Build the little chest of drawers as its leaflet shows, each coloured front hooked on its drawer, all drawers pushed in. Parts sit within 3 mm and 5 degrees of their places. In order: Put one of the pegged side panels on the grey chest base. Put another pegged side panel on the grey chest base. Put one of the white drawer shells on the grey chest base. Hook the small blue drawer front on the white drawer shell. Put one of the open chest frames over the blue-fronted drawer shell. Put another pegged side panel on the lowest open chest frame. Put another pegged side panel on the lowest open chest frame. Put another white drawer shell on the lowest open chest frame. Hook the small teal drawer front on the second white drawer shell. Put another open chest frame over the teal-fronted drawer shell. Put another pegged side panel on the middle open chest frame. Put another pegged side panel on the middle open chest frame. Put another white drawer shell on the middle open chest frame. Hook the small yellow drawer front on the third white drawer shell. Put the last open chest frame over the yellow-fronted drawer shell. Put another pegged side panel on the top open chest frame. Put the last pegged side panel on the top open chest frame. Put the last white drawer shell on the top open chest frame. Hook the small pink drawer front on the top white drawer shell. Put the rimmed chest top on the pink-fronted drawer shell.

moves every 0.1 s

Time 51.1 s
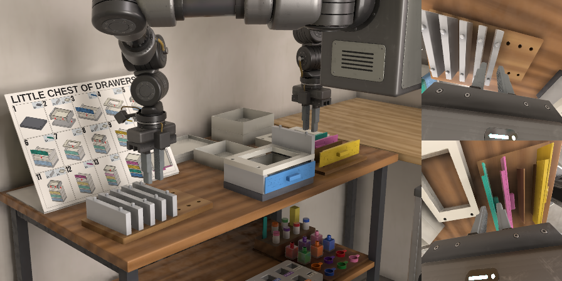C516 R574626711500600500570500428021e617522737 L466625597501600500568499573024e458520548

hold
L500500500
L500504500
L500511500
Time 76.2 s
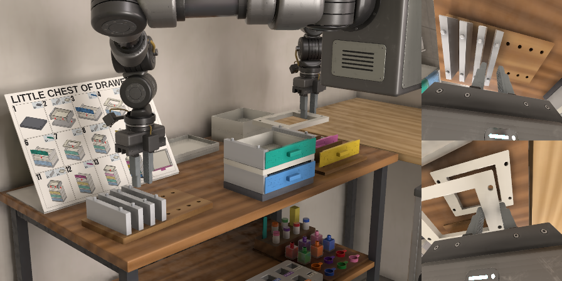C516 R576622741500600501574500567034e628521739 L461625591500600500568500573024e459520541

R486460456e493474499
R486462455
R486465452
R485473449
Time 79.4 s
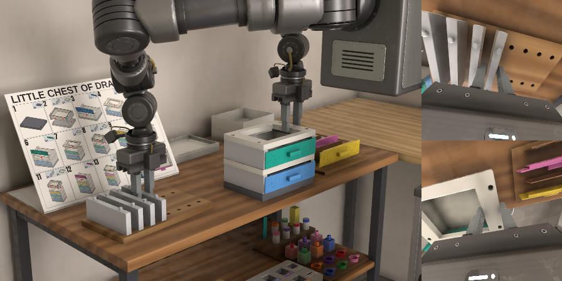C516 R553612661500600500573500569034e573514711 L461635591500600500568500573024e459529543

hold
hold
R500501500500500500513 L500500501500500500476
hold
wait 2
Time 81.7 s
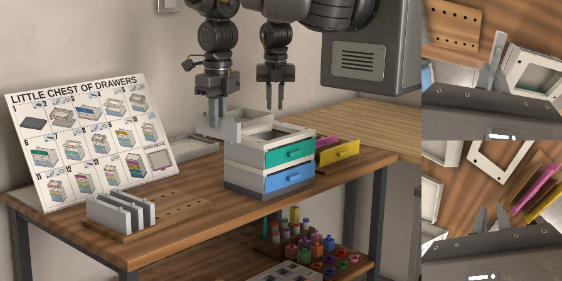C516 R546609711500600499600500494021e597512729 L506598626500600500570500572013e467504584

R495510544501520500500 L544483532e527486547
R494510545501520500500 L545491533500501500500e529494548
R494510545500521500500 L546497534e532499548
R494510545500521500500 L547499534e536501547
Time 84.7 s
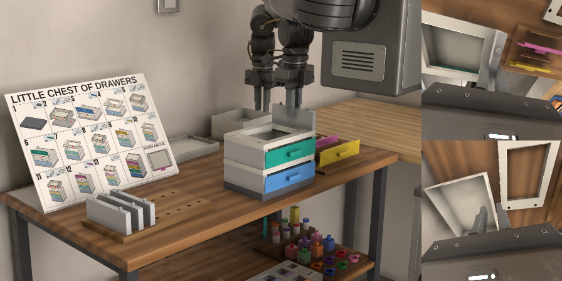C516 R541621753500600500575500434021e590526724 L554602663500600500573500569020e508508632

hold
L500498500
L500487500
L498475498
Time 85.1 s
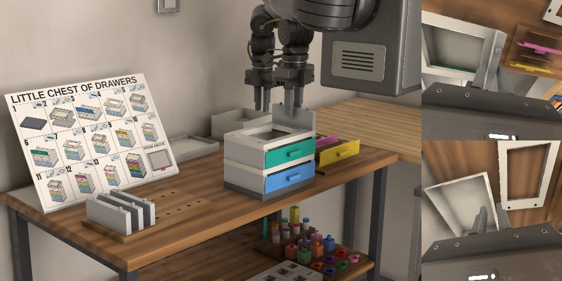C516 R541621753500600500575500434021e590526724 L554601663500600500573500569024e508507632

L488468490
L476471481e477472480
L463485472e469473473
L455501466500499500500e465484470
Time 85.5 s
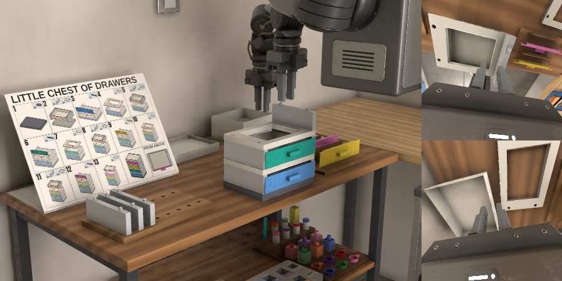C516 R541621753500600500575500434021e589526724 L547590657500600501573500569024e500497625

L452512464
L452516464499499500500
L453517464499499500500
L453517463
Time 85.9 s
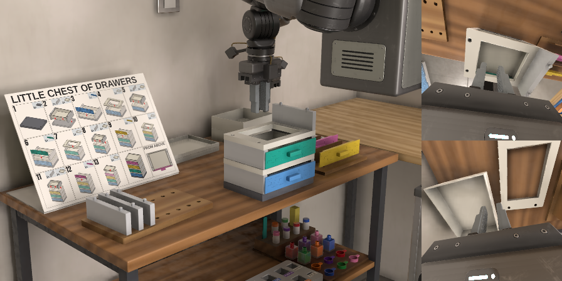C516 R541621753500600500575500434021e589526724 L528596642500600500572500570024e484498611

L453517463500499500500
L453517464500499500500
L452517464
L453517464500499500500
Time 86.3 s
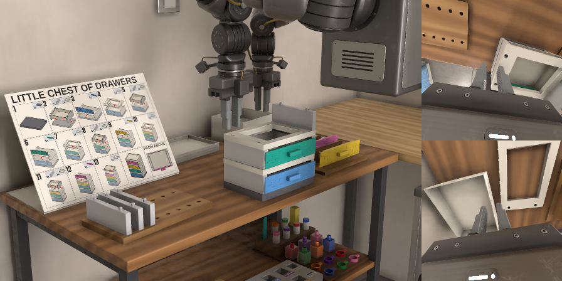C516 R541621753500600500575500434021e590526724 L510603628501600500571499570024e470504592

L453517464
L453517464500499501500
L453517464500499501500
L453517464
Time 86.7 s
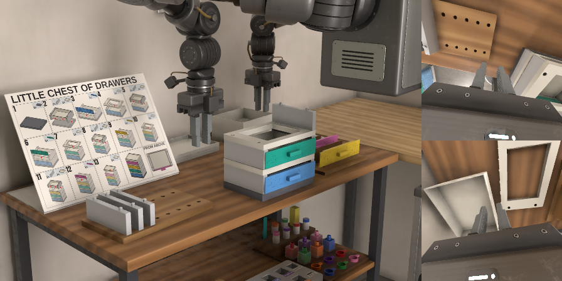C516 R541621753500600500575500434021e590526724 L492609614500600500570500571024e461509571

L453517464500498500500e490509447
L452517464
L452516464
L454517464
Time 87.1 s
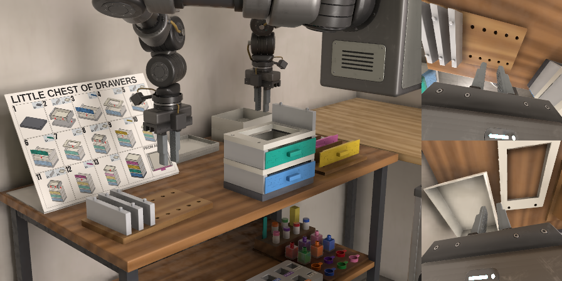C516 R541621753500600500575500434021e590526724 L473616599501600500569499573024e459513550

Re500501500 L456516466500499501500e501517459
L460516470e501519464
L469515476e502515475
L479514484e501510488
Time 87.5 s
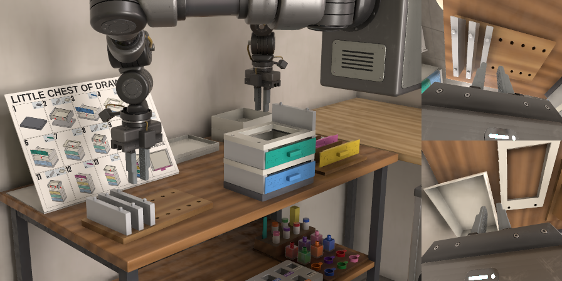C516 R541620753500600500575500434021e590526724 L458623587500600500568500573024e459520536

L489509492e501505494
Le500504498
L500500499500499500500
hold
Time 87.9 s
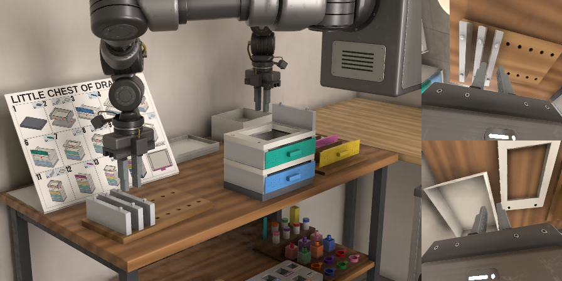C516 R541621753500600500575500434021e590527724 L455625585500600500568500573024e459521534

hold
L500507501
L500514502
L500520501
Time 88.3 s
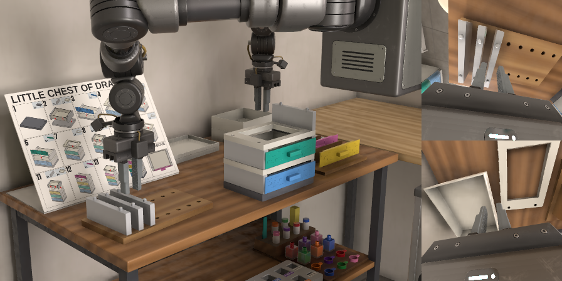C516 R541620753500600500575500434021e590527724 L455627585500600500568500574024e459523535

L500521501
L500519500
L500514500
L500507500
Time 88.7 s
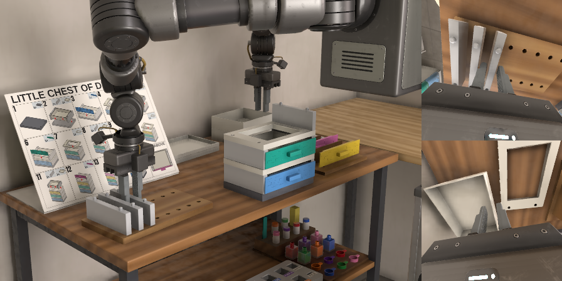C516 R541621753500600500575500434021e590527724 L455635585500600500568500574024e459527537

hold
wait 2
L500500500500500500476
hold
hold
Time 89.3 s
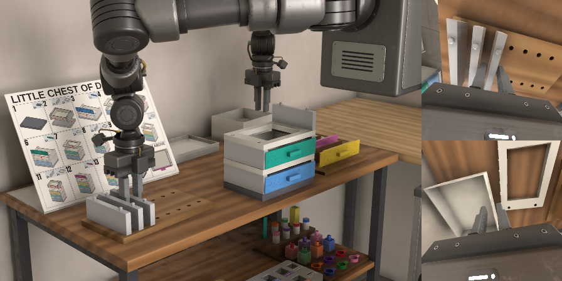C516 R541621753500600500575500434021e590527724 L455635585500600500568500574022e459528538

hold
hold
hold
L502493501
L504481502
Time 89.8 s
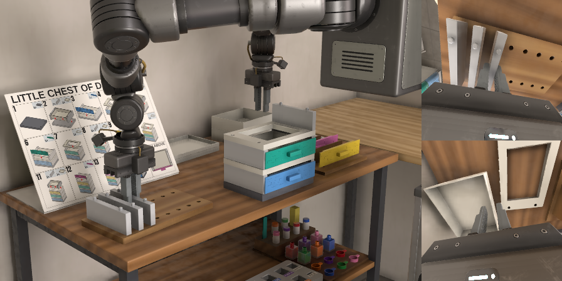C516 R541621753500600500575500434021e590527724 L455635585500600500568500574013e459527537

L513471509
L526469517e498482511
L538471525499501500500
L544473530
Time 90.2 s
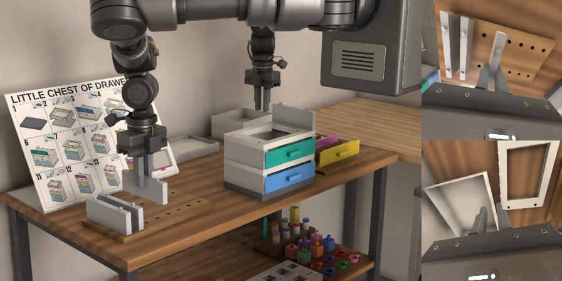C516 R541620753500600500575500434021e589526724 L464623591500600500568500573013e459521540

L546474532500501500500
L547474532500501499500
L548474531500502499500e503485545
L547475531e506482550
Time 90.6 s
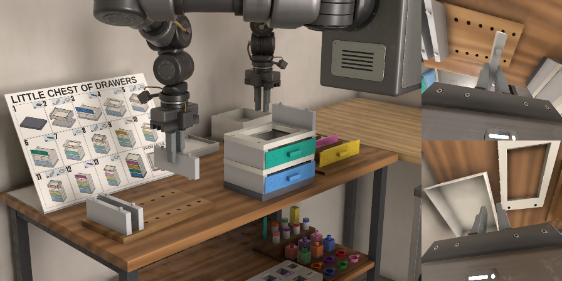C516 R541621753500600500575500434021e590526724 L481613604500600500569500572013e459516555

L547475532
L547475532500501500500
L548475532
L547475531500501500500e520479554
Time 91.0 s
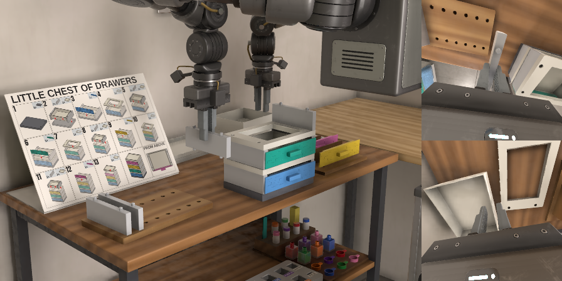C516 R541621753500600500575500434021e589526724 L500604617500600500570500571013e463509576

L545478530e526470553
L544483529500501499500e529473550
L538492525
L530501520500501499500
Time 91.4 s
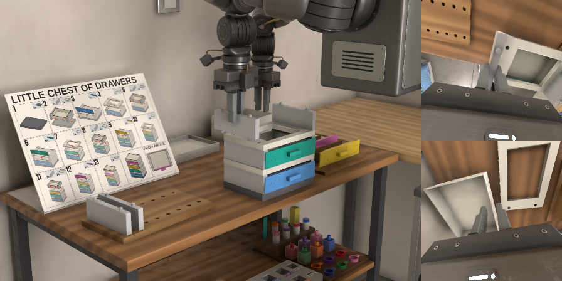C516 R541621753500600500575500434021e590526724 L517597628500600500571500570013e473500596

L517507512
L507505505
hold
hold
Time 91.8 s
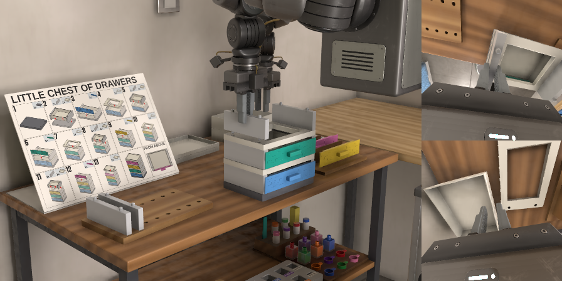C516 R541621753500600500575500434021e590526724 L521599631500600500571500570013e476502601

hold
R500507500 L501503500500502500500
R500514500 L500505500500503500500
R500521500 L500507499
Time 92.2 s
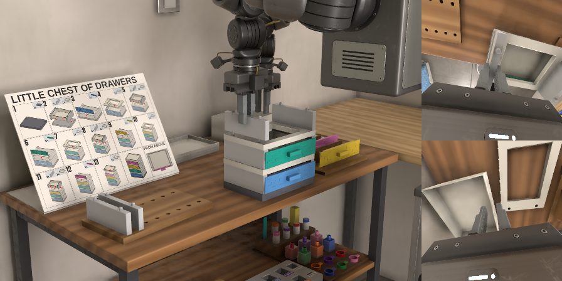C516 R541623753500600500575500434021e589528724 L521600631500600500573500569013e476503601

R499521500 L499506499
R500519500 L500506499
R500514500 L500505500
R500508500
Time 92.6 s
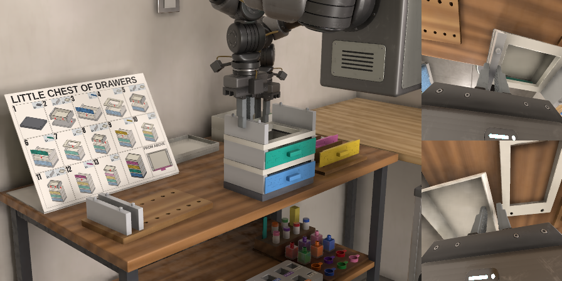C516 R541630753500600500575500434021e587534721 L521602631500600500573500568013e476505602

L500503500
L500504500
R500500500
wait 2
R500500500500500500479 L500504500500500500511
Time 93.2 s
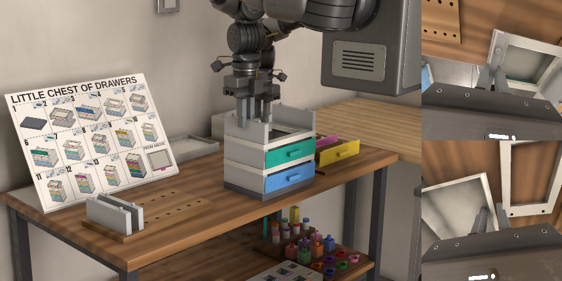C516 R541631753500600500575500434021e587535721 L521602631500600500573500568013e476505602

hold
hold
hold
hold
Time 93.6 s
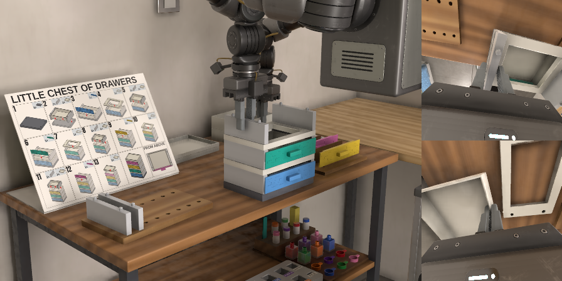C516 R541631753500600500575500434002e587535721 L521603631500600500573500568024e476506602

hold
R501493498 L500493500
R502482495 L500482500
R505471486500501500500 L495472496
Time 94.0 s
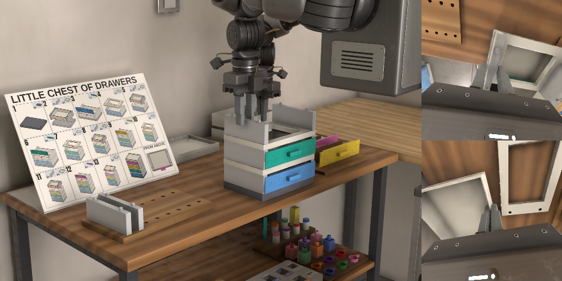C516 R541627752500600500575500434002e589532723 L521598631500600500573500568024e476503601

R510466473e530469520 L488467489
R514464461e533468520 L476475482500499500500
R516464454499501500500e532472517 L465491474
R515465452499502500500e527475513 L457508469500498500500
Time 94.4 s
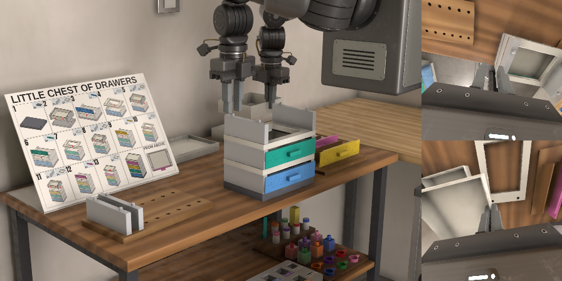C516 R547613737500600500574500433002e600520731 L511591623500600500572500569024e470496589

R513467452e518470507 L456517469
R512466451e511470503 L456521469
R512466450499501499500e504469499 L458522470500499500500
R512467450499502500500e499468495 L458522469
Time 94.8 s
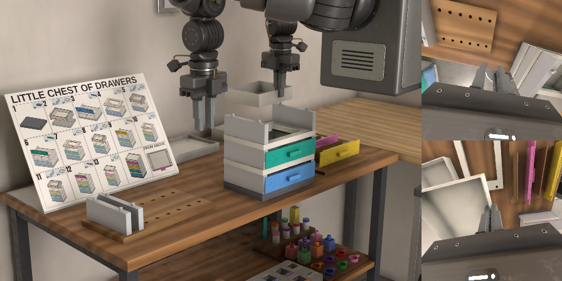C516 R551600718500600500573501432002e606509732 L494599611501600500571499570024e462502570

R510467450e496468493 L458522470500498501500
R508467450499502499500e491466489 L458522470
R507468449e487466486 L458523470
R506474446e482472484 L457523470500499500500
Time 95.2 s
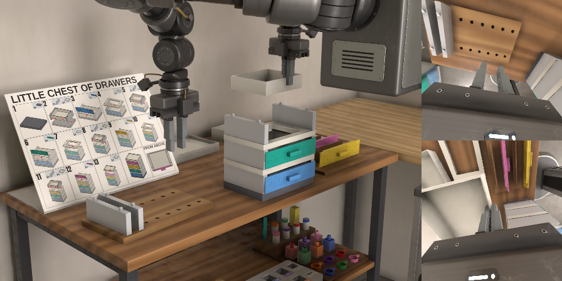C516 R555588699500600500571500430002e603496729 L477608599500600500570500571024e459509551

R505484443500501500500 L457522470
R503493440500502500500 L457522470500498501500
R501498440499502500500 L458521470
R499500439499502499500 L460521472
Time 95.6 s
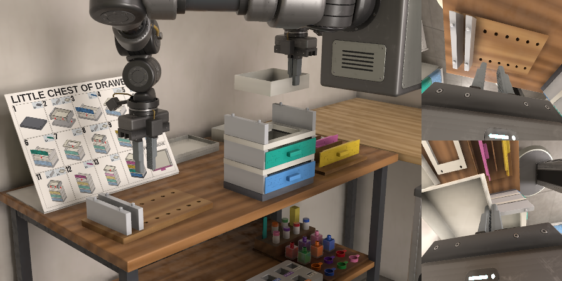C516 R556585676500600500570501428002e592491721 L461617588500600500569500573024e459515537

R498500439 L463520474500499500500
R497500439499502500500e457496463 L470519478
R495500440 L478517484
R494500442500502500500 L487512490
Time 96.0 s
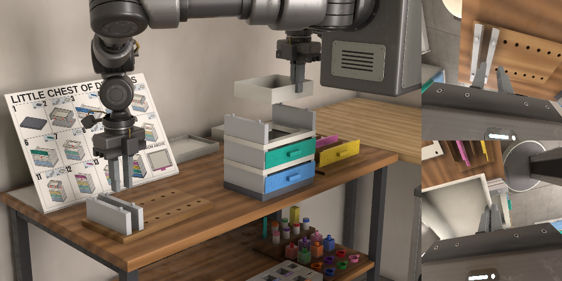C516 R555585652500600500568500427002e575490707 L450624579501600500568500573024e460519531

R493502447 L494506496
R494507457 L498502499500499501500
R496514472499501500500
R498515486 L501499501
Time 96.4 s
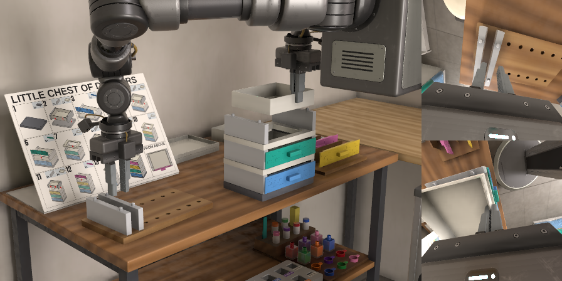C516 R553588637501600500567500426002e563492692 L449625578500600500568500574024e460520530

R499509496
hold
hold
hold
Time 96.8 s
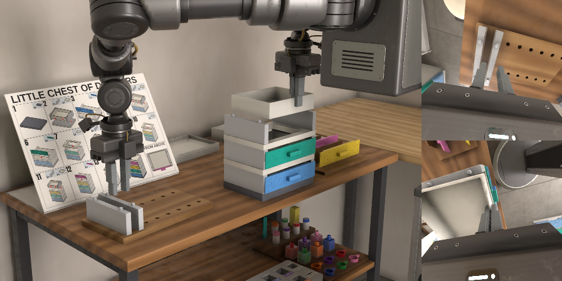C516 R553590637500600500567500426002e562495691 L449625579500600500568500574024e460520530

R500503500500498501500
R500506500500497501500
R501512500
R501517500
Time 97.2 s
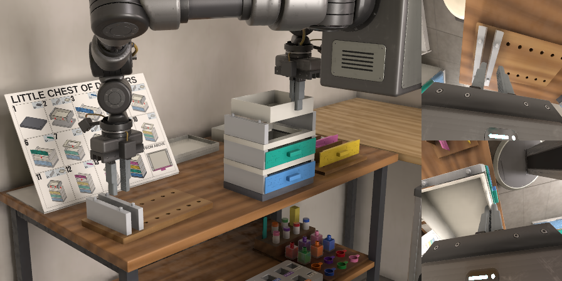C516 R553593637500600500569500427002e561497691 L449625579500600500568500574024e460520530

R500521500
R500523500
R500521500e495515496
R500518501
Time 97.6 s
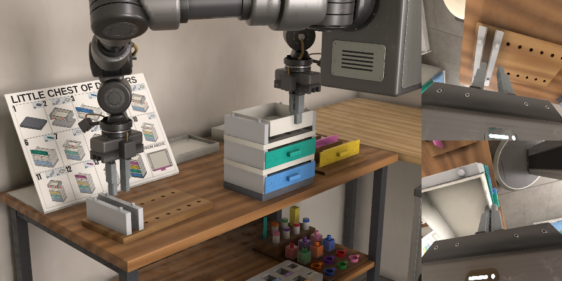C516 R553602637500600500569500427002e559504690 L449625579500600500568500574024e460520530

R500512500
R500508500
R500504500
R501502500
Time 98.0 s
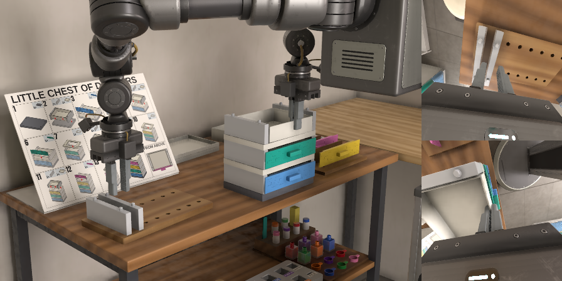C516 R553605637500600500569500427002e559507690 L449625579500600500568500574024e460520530

R501501500
hold
hold
R500500500500500500519
hold
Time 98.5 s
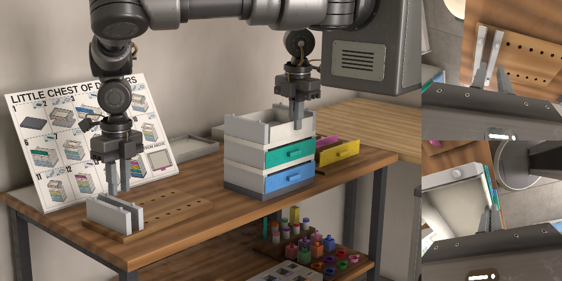C516 R553605637500600500569500427004e559507690 L449625579500600500568500574024e460520530

hold
hold
R500494500
R501483501
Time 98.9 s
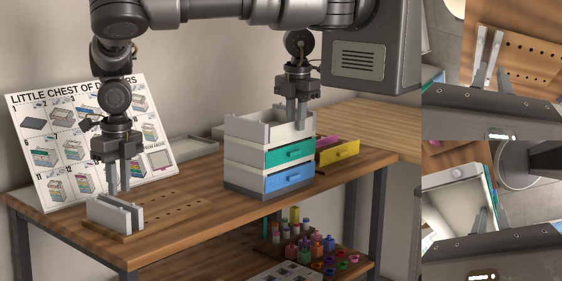C516 R553604637500600500569500427021e559507690 L449625579500600500568500574024e460520530

R502472507
R504466517
R509470530
R513478542
